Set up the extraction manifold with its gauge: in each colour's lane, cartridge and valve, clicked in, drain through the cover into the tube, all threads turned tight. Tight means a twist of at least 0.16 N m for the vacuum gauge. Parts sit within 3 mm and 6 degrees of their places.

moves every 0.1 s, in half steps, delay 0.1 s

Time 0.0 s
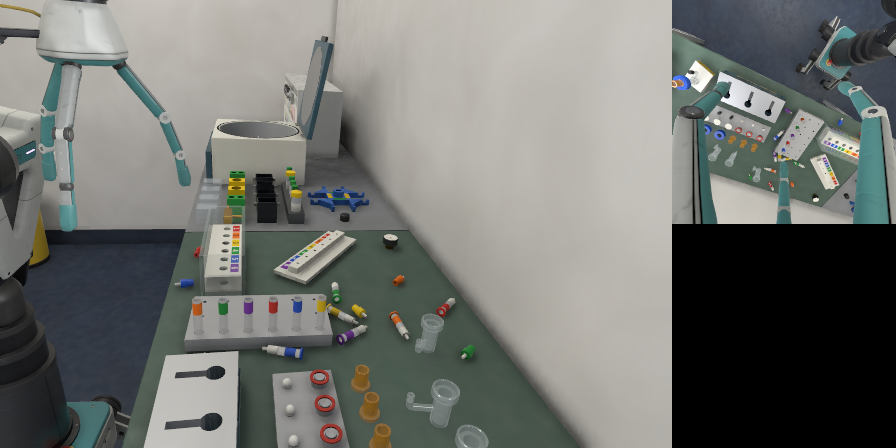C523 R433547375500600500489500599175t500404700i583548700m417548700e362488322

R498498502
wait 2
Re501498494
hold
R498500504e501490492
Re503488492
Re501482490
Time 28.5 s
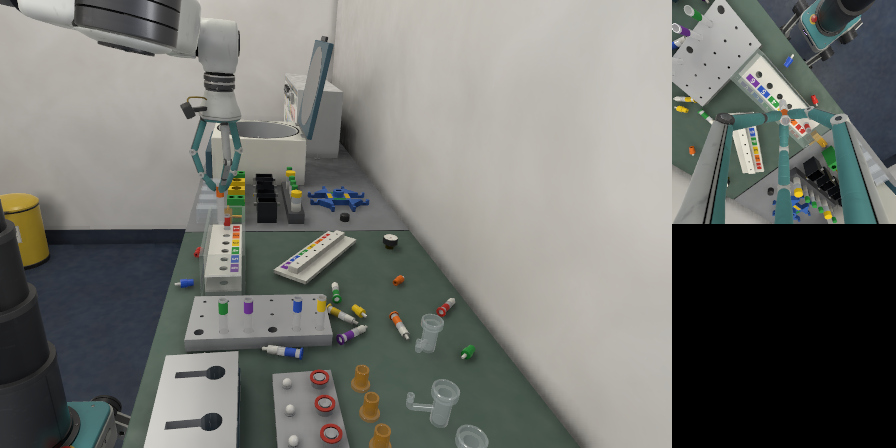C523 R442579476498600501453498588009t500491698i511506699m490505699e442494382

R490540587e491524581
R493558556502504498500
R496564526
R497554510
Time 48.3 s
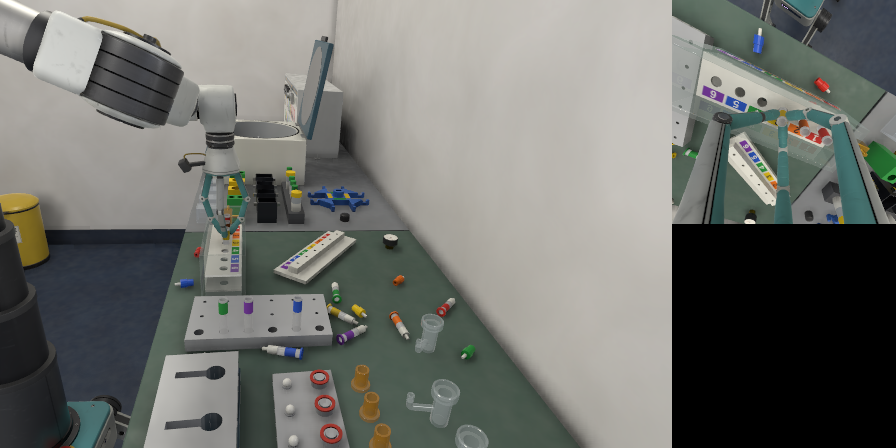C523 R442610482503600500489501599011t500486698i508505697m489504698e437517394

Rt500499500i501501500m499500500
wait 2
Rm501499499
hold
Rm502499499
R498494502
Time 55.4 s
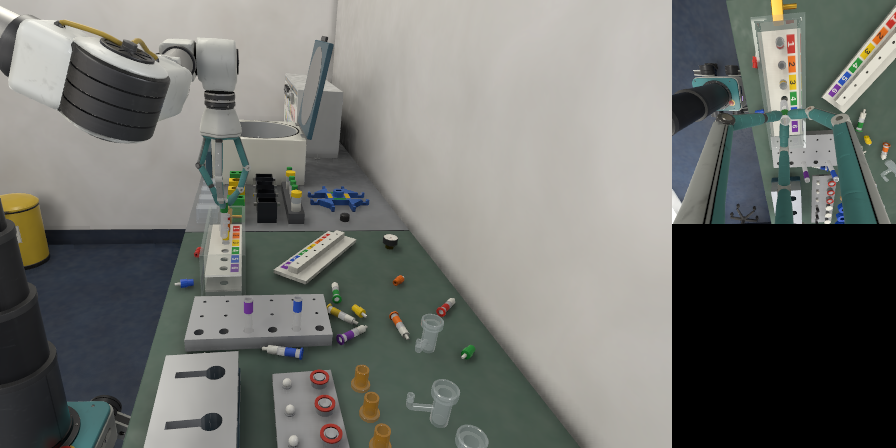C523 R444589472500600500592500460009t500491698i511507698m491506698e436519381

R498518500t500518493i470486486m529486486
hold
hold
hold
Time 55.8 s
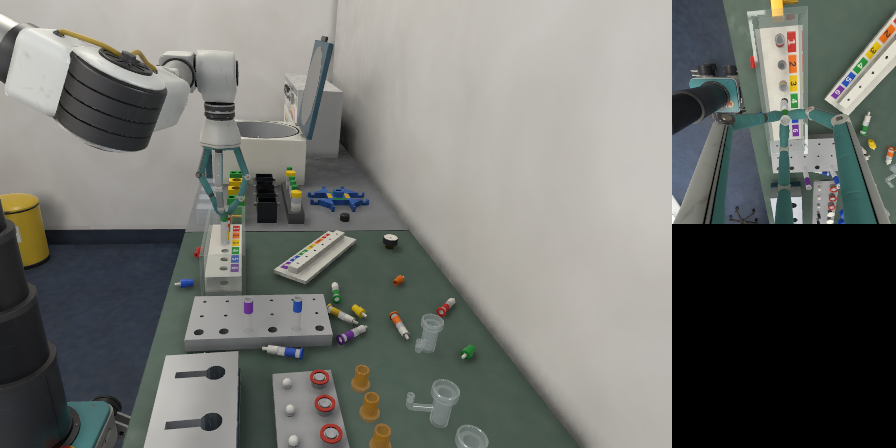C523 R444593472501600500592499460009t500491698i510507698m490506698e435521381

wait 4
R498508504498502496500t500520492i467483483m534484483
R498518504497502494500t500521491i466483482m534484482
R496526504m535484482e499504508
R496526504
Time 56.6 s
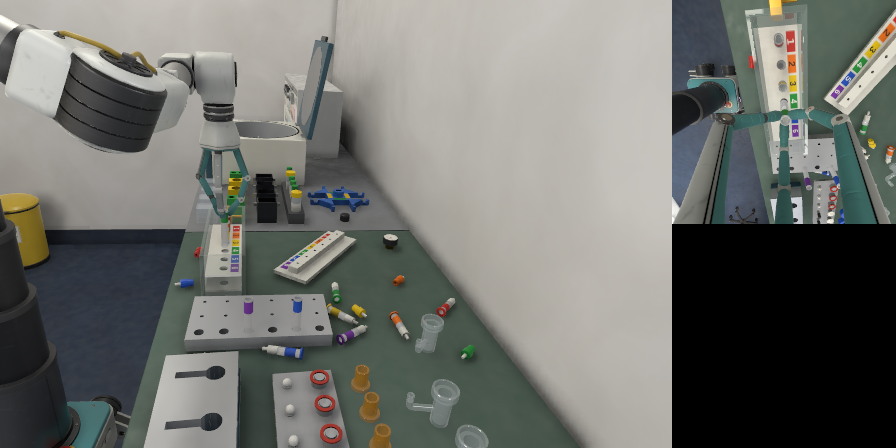C523 R444594472502600500591498460009t500491698i510507698m491506698e435522381

R498530502
R498534502
R496544500
R496550500
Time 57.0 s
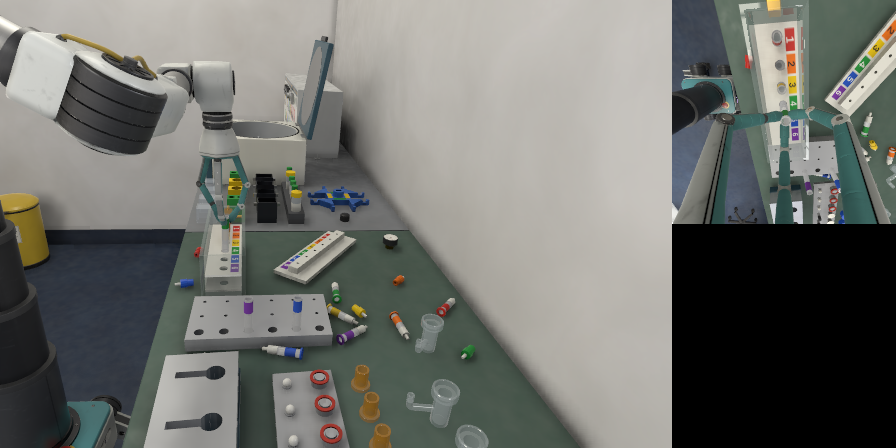C523 R444599473504600499591496460009t500492697i511507698m491507698e434523382

R496552502t500519493i466483483m534484483
R496552502
R496550502
R496546500
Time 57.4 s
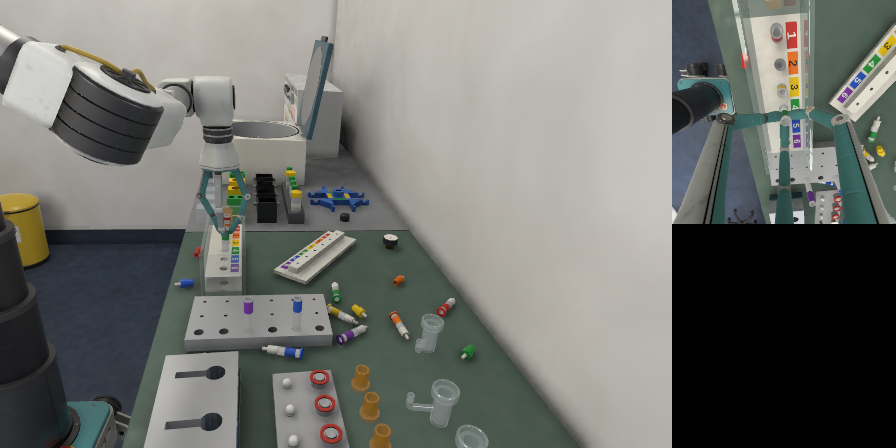C523 R444606472504600499591496460009t500492697i510507698m491507698e433526383

R496534500
Rt500515495i473487488m526488488
R496504500t500505499i491496497m510496497
R496494500t500499500i501500500m500501500
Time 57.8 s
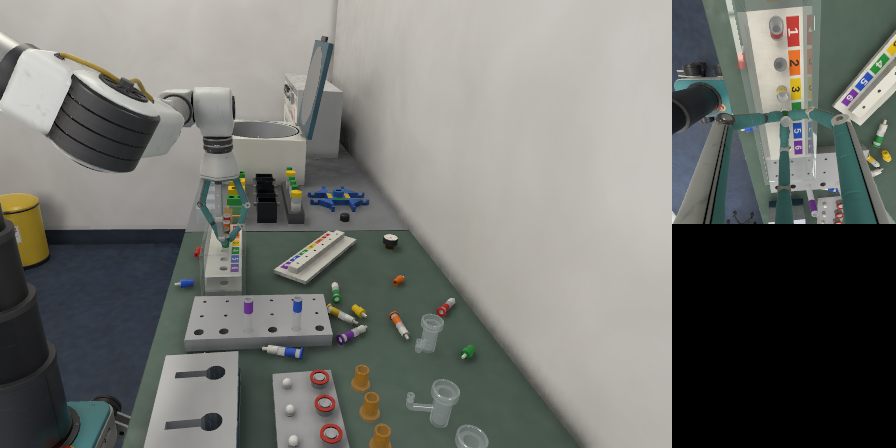C523 R444610473504600499591496460009t500492697i511507698m490506698e432529383

R498492500t500498500i501501500m499501500
Rt500498500i501501500m499501500
hold
hold
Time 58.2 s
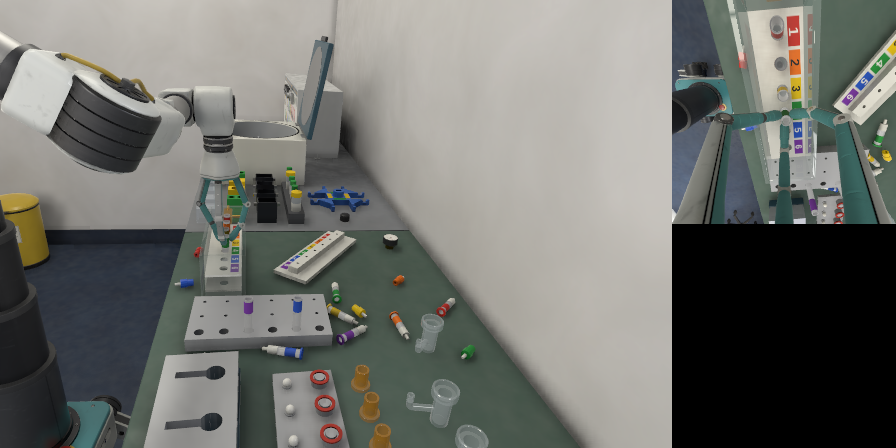C523 R444610472503600499591496460015t500489698i513509699m488508699e432528383

hold
R498476502
R500458498498502500500t500498500i501501500m498501500e512476495
R511446487500508500500t500493501i505502500m495503500
R525450468500518500500t500492501m494503500
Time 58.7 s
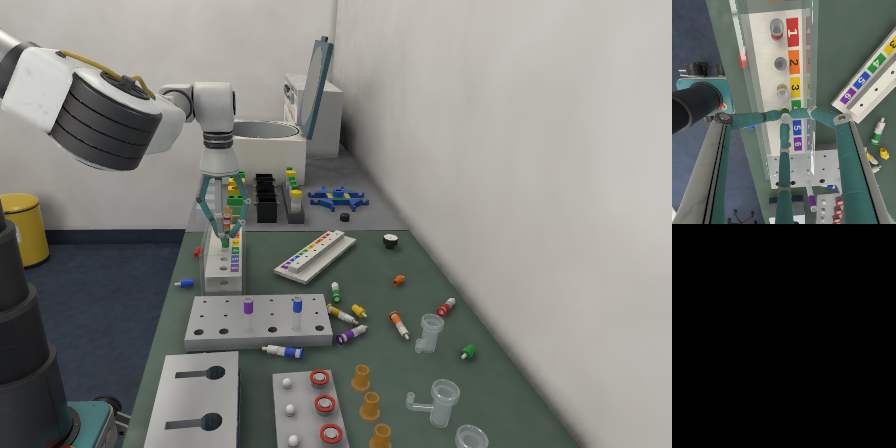C523 R444606472503600499591496459016t500488698i514509699m488508699e432527382

R547464442502532500500t500494501
R568476420502544500500t500497501i501500501m498500501
R581486401502554502500t500498501e493486421
R588488392502558502500
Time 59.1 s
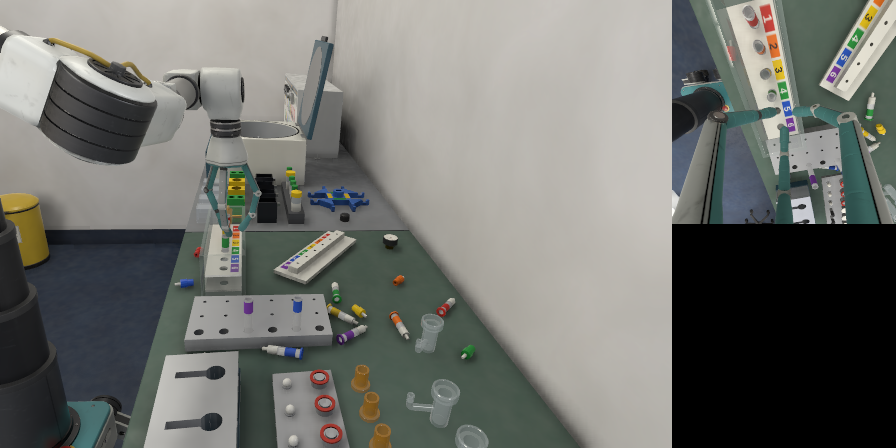C523 R450600466503600499586497448029t500480699i518511699m482511699e433524374

R593486388502560502500
R593486388502562500500
R593486388500562500500
R592486390500562502500e487482443
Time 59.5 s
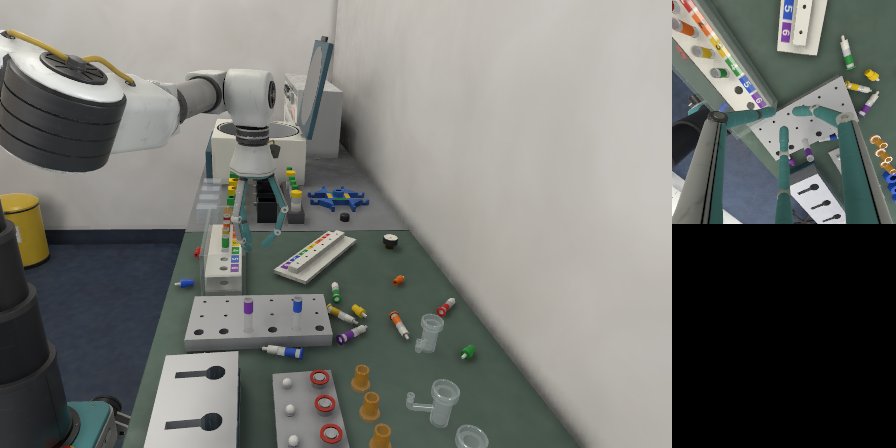C523 R467598444501600500559499419030t500479700i518511700m482511700e431521360

R590486394500558502500e490480453
R583488401500554500500e493480461
R566500420500544500500
R548516440500534500500m499500500
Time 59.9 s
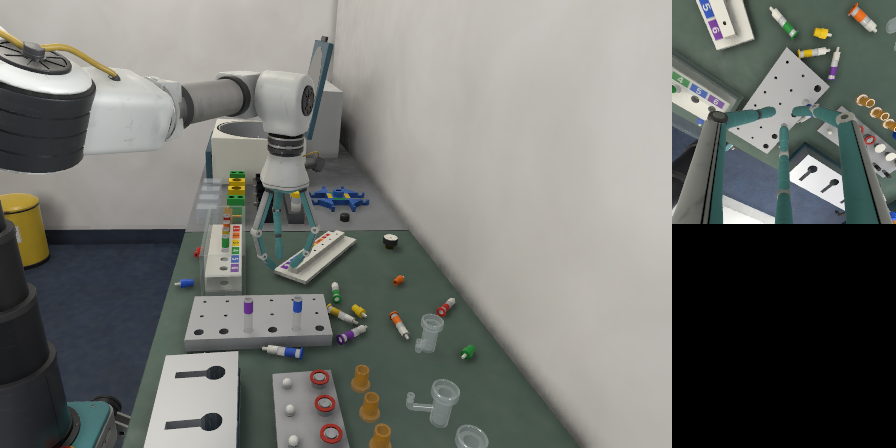C523 R483596425500600500527500404030t500479700i518511700m482510700e429518351

R527532466500520500500
R513538485
R502528496
hold
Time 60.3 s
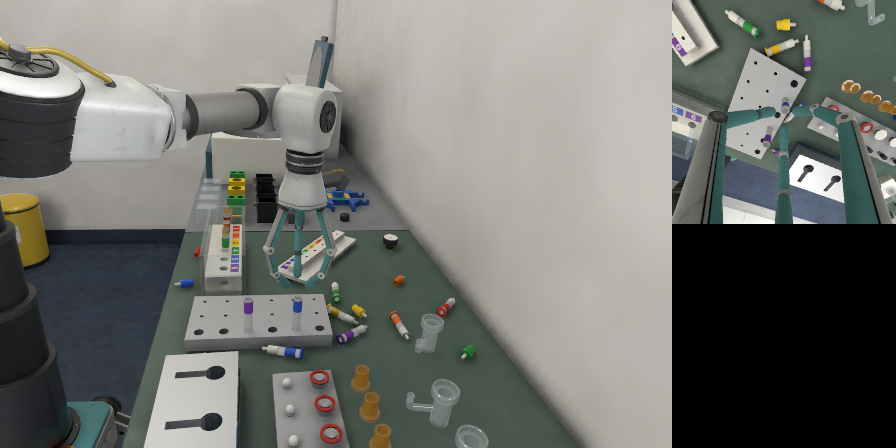C523 R490600417499600500511500401030t500479700i518511700m481511700e428520350

hold
hold
hold
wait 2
R498514504
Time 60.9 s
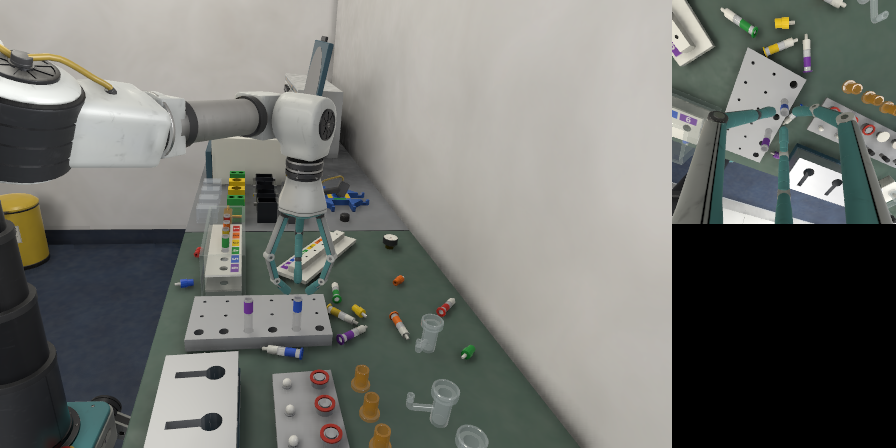C523 R490602417500600500511500401030t500479700i518511700m481511700e428520350

R498530504
R498540504
R498536502
R498524502
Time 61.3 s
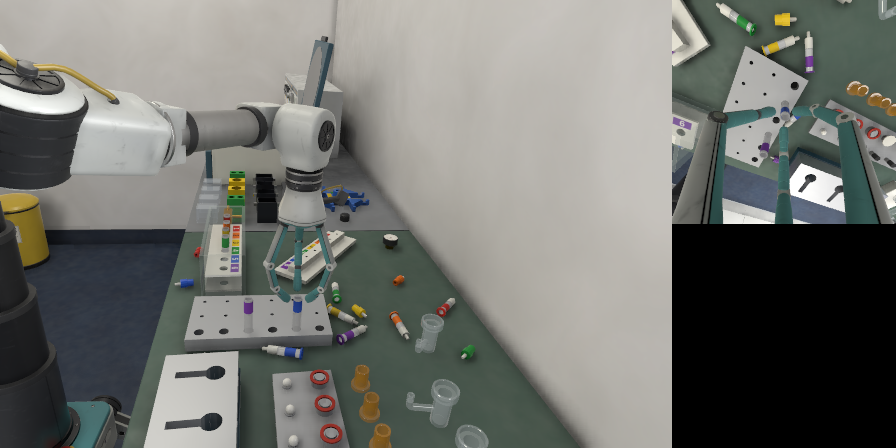C523 R490607417500600500511500401030t500479700i518511700m481511700e427522351

hold
hold
Rt500503500i497498500m503498500
Rt500509500i492495500m508496500
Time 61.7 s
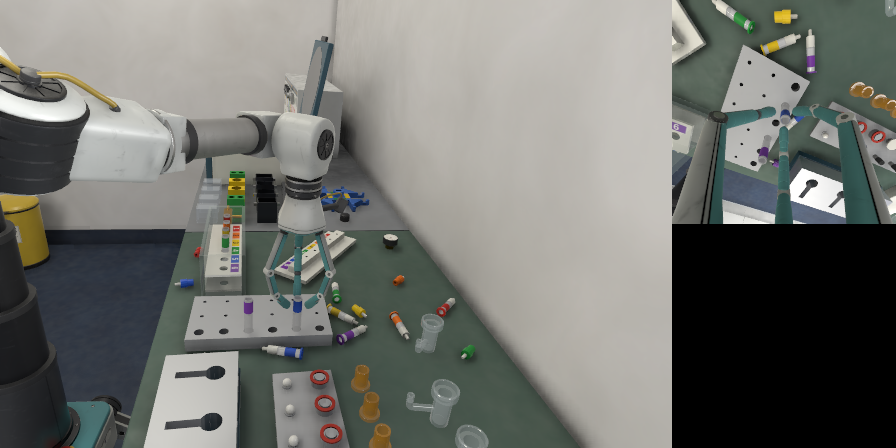C523 R490610417500600500512500401030t500479700i518511700m481510700e427524352

Rt500501499i498499499m502499499
Rt500507498i490494497m510495497
Rt500503500i498499500m503499500
Rt500502501i498499501m503499501
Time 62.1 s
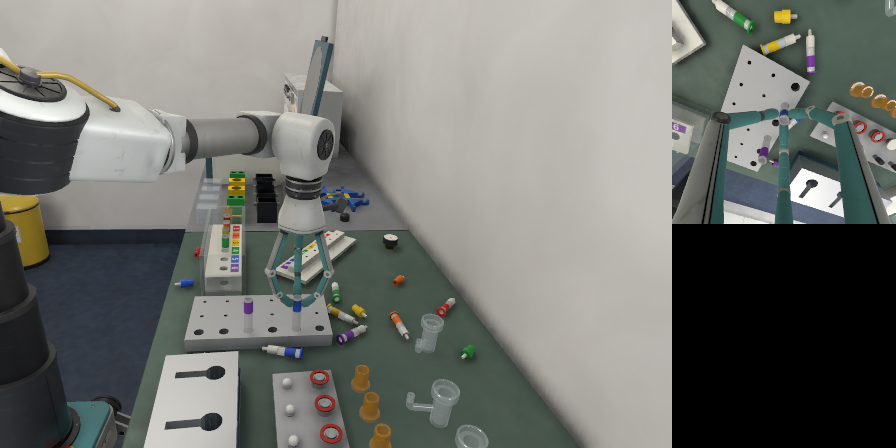C523 R490610417500600500511500401013t500486698i510506698m489506698e427524352

Rt500503499i495497498m505496498
Rt500511495i483490492m516489492
Rt500520491i474485486m526484486
Rt500520491i474486487
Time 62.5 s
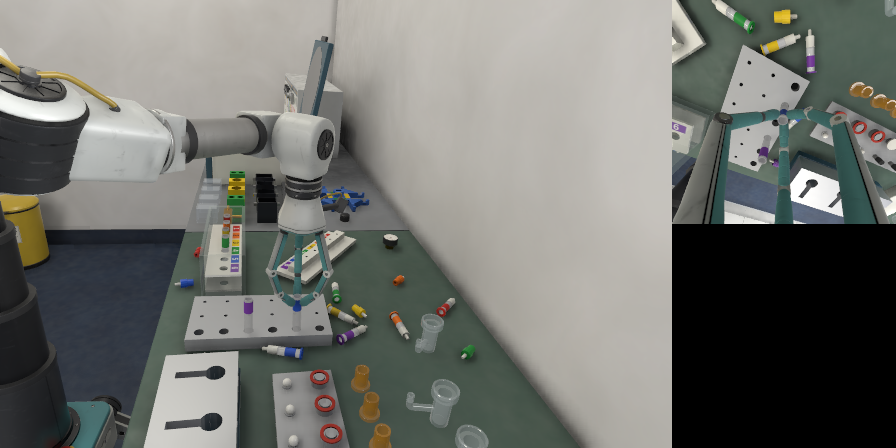C523 R490610417500600500511500401010t500487698i509505698m490506698e427524352

R498498502t500519492i475486488
Rm525484487
Rt500518493
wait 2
R498478502
R498454502
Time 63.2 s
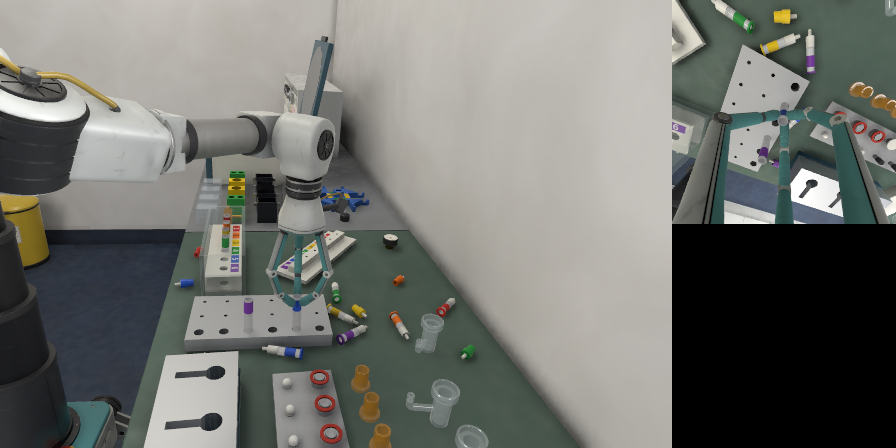C523 R490610417500600500511500401009t500488697i508505698m491506698e427524352

R498422502e509464485
R493402507500496500500e512456483
R480392520500484500500i476487488m525483486e515452487
R462398539498470502500
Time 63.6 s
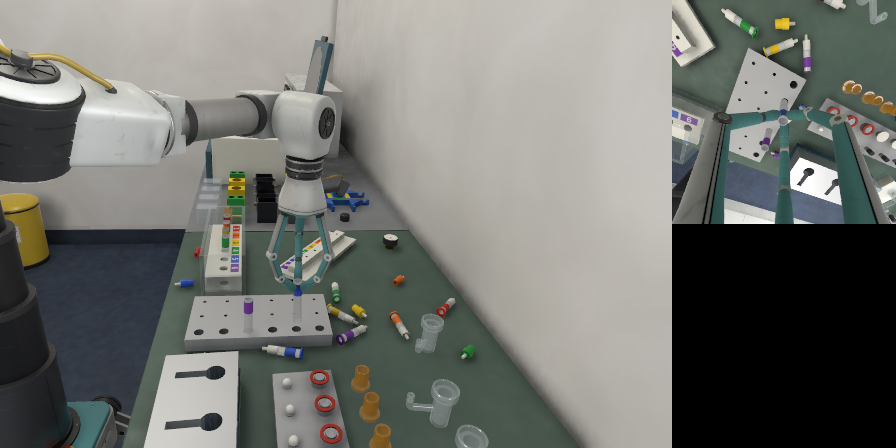C523 R490599417500600500512500401009t500488697i508505698m491506698e428519350

R440418563498448502500
R420442583498430502500
R407462598498416502500
R400472603498410504500
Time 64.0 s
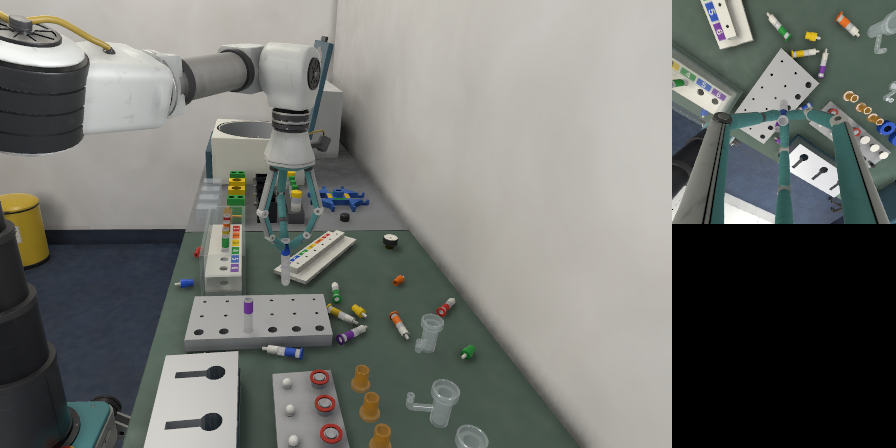C523 R482585426500600499538499407009t500488697i508505697m491506698e431514350

R398476605500408504500m524482487e522490550
R398478605500410504500e523488558
R400478603500412504500e522488564
R403484600500414504500e520494570
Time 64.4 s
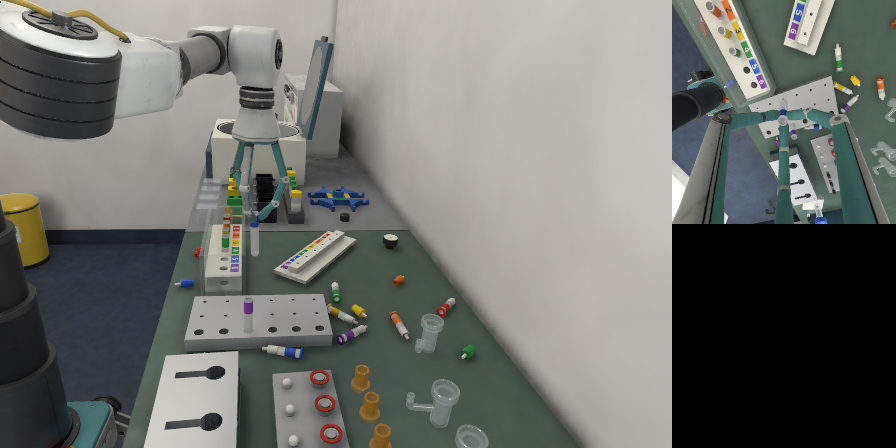C523 R467581442499600498576499435009t500488697i508505697m491506698e434512359

R416500587500424504500e514502564
R433522570500440504500e507510553
R456546546500460504500
R473562528500478502500
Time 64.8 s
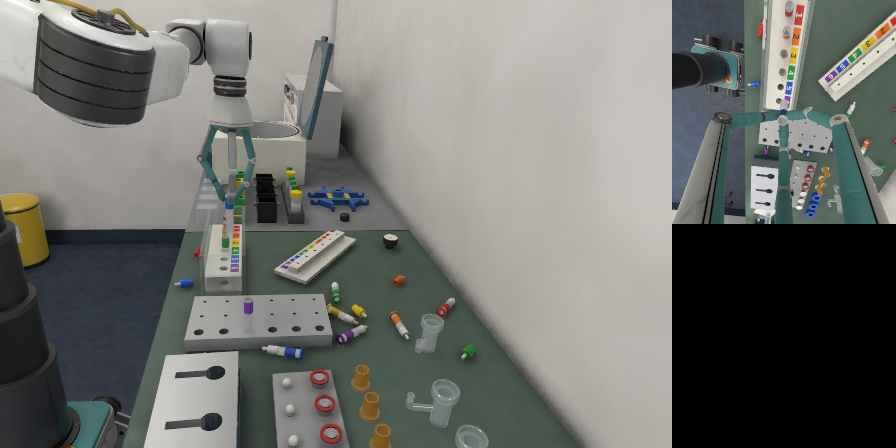C523 R450580459498600497599501484009t500488697i508505697m490505698e437512371

R485564511502490502500
R494554503502496500500
R496534502
hold
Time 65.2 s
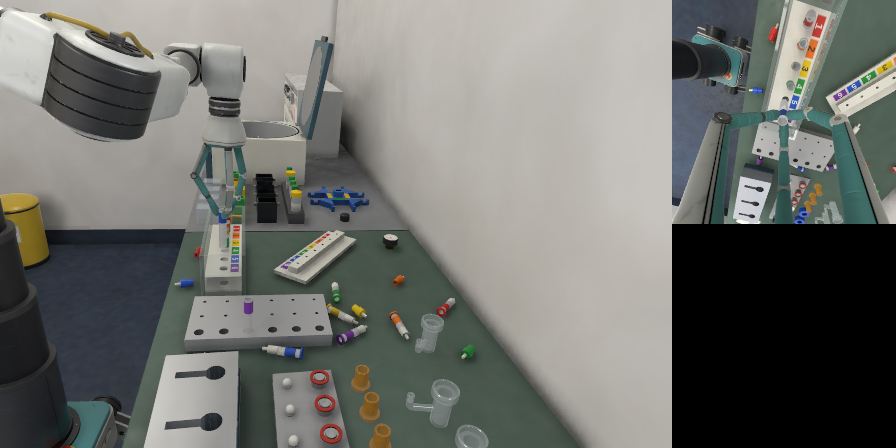C523 R446591463497600497600503494009t500488697i508505697m490505698e436517374

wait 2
R498498502
hold
Ri476487489m525482486
hold
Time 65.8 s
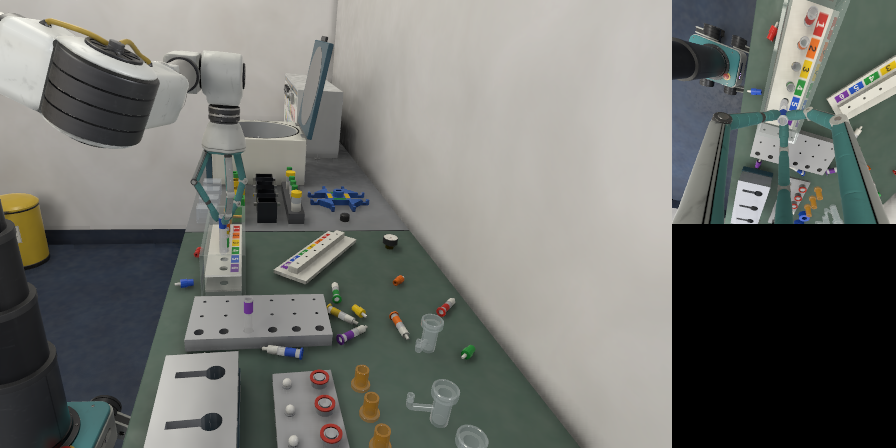C523 R446593463497600497600502494009t500488697i508505697m490505698e435518374

hold
R500508500t500521492i473485487m529480484
R502518500t500522491i473485486m530480483
R502526500
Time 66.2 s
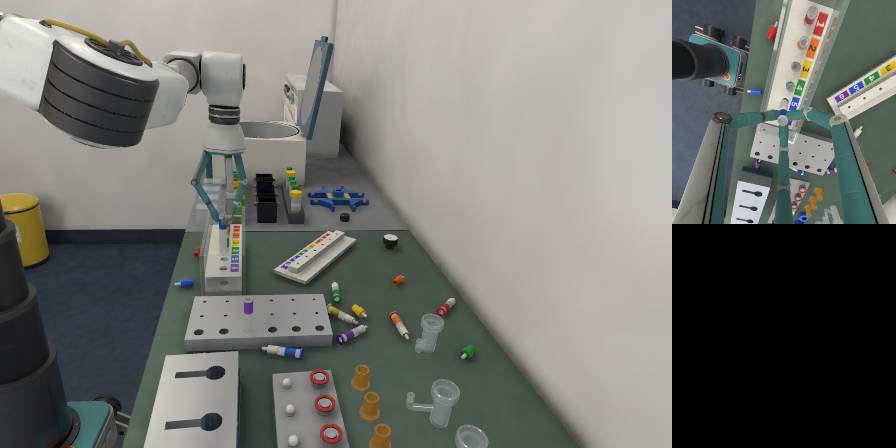C523 R446594463497600497600502494009t500487697i508505697m490505698e435518374

R500526502
R498530502
R496536502
R496544500
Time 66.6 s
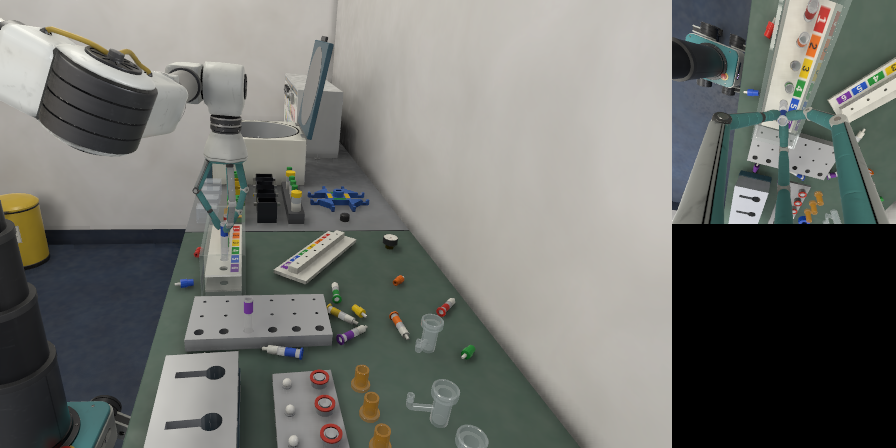C523 R447598463498600497600502494009t500488697i508505697m490505698e435521374

R496550500
R498552500
R496552500
R496550500e493516505
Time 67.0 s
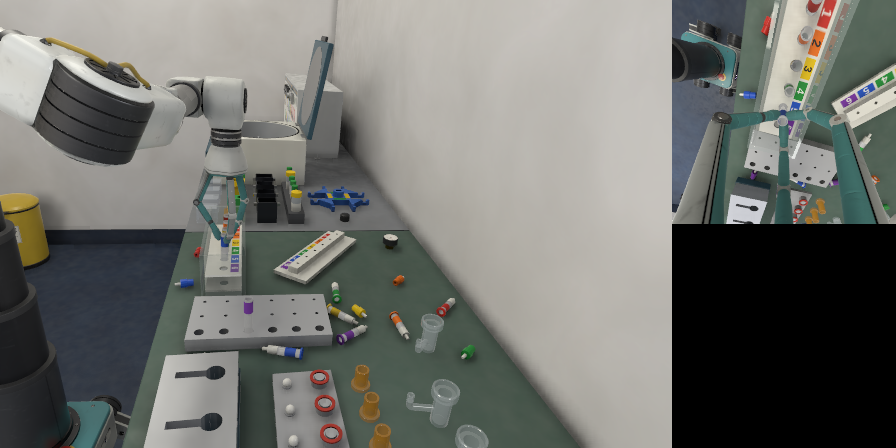C523 R447605463498600497600502494009t500488697i508505697m490505698e433524375

R496546500
R496534500
R496520500t500517494i479488491m523484488
R494504499t500506498i494496498m508494497
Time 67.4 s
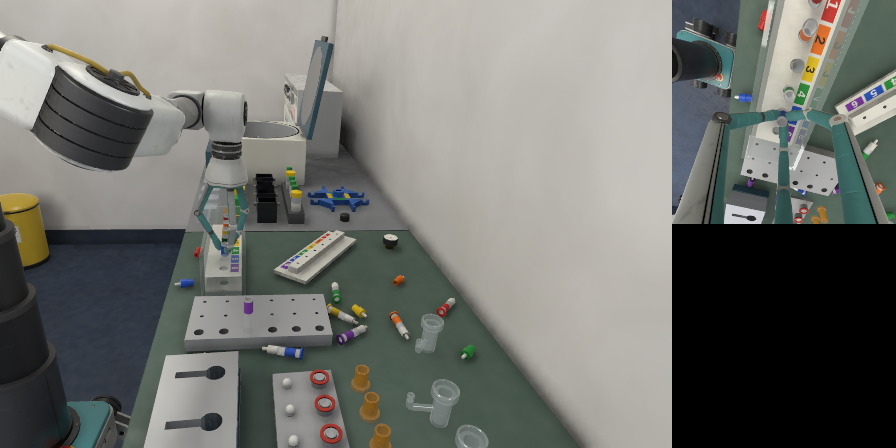C523 R447610463498600497600502494009t500487697i507504696m490505698e432526376

R496494498t500499500i501501501m500500501
R496492500i501501501
hold
Rm501499499
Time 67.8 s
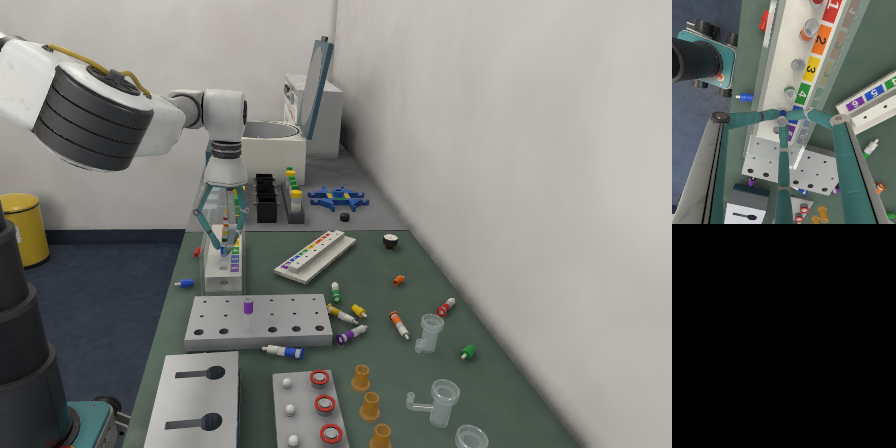C523 R447610463497600497600502494013t500485697i509506698m488507699e432526375

R498496500
Ri500499499
Rm502498499
Rt500502499
R498494502i499499499
R498478502m503498498
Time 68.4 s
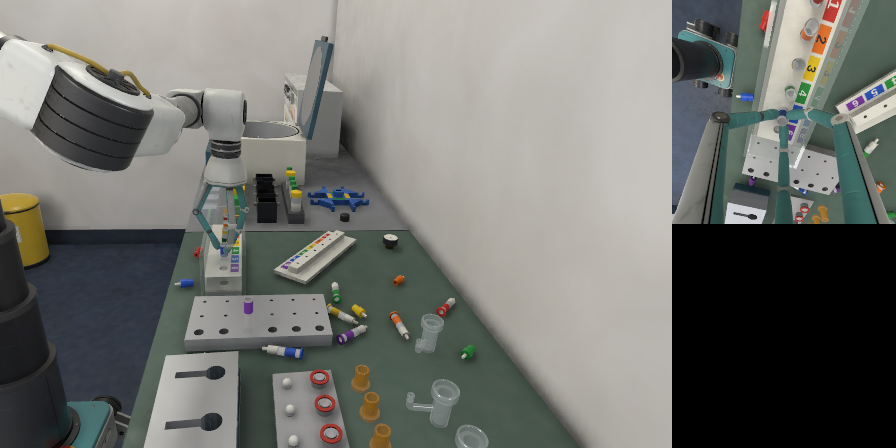C523 R447610462497600497600502494014t500485697i509505697m488506699e432526375

R500460500t500499500i502501500m500500499
R505448486t500497500i503502500m499500499
R513448467500496500500m498501499
R524460438500494500500t500497501i505503501m495503501
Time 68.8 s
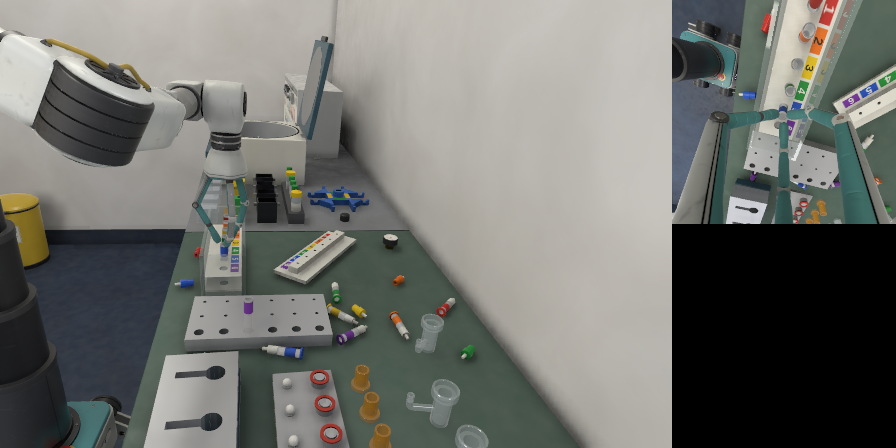C523 R447604462498600497600502494015t500484697i511506697m488506698e433523374

R536474413500490498500t500497502i505503502m495503502
R544480392502490498500t500497502i505503502m496503502e487468400
R551484380502488498500e480464392
R552484374502488498500m499501500
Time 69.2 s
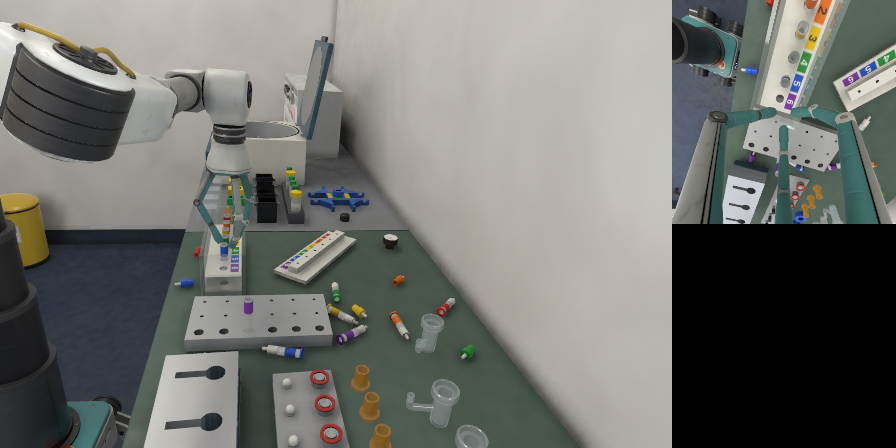C523 R453599448499600498600501499027t500480699i517510699m483509699e432519361

R552484374502486498500t500499500
R549484382502488500500
R544486394500488500500
R536500415500492498500m499500500
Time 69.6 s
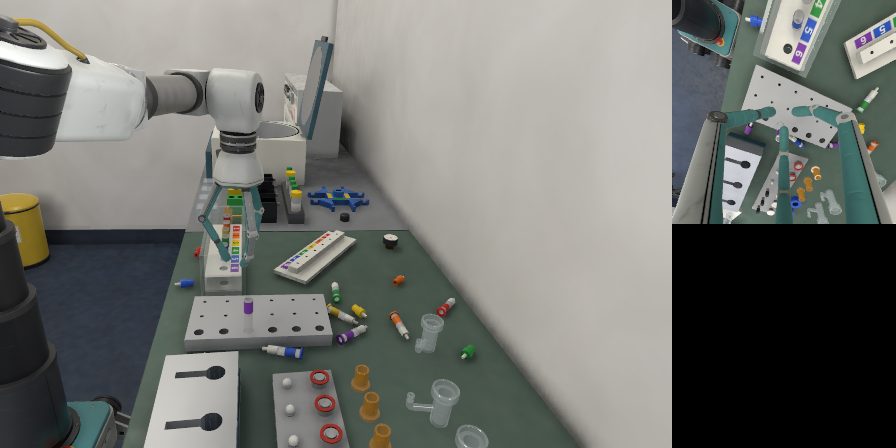C523 R462597426499600500600501506029t500479699i518510699m482510699e427513343

R526516438500494498500
R513532465
R505538484e494508495
R500528498
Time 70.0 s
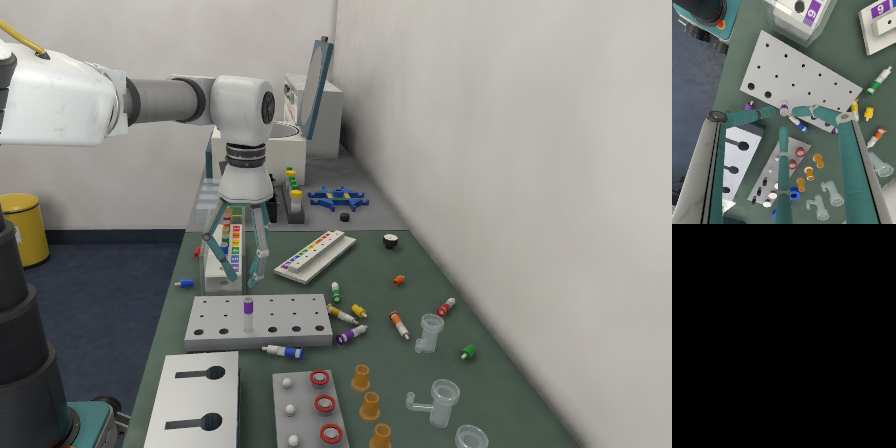C523 R468599414500600500599500511030t500479699i518510699m481510699e423512335

hold
hold
hold
hold
